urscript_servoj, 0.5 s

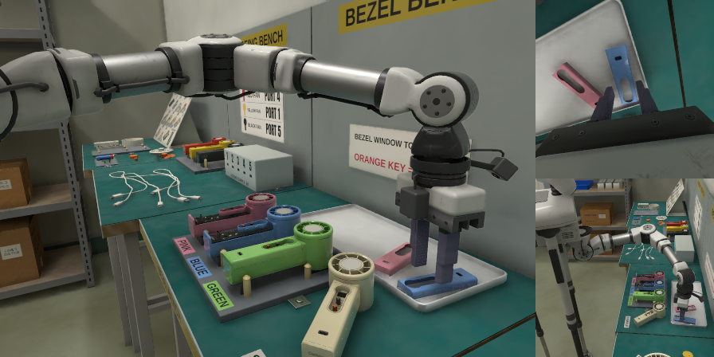R joints -2 97 101 89 82 79 -54, 660 -374 38, 0 0 -100, -52 -85 0, 39. Torso joints 603. Base. Camera 182 -522 290, 70 66 -26, 68 -73 -4
servoj([-0.0365, 1.7003, 1.7594, 1.5592, 1.4378, 1.3804, -0.9495])
rq_move(165)
set_torso([0.603])
set_base([0.000, 0.000, 0.0000])

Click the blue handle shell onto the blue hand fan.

servoj([-0.0297, 1.6746, 1.7839, 1.5518, 1.4617, 1.3564, -0.9511])
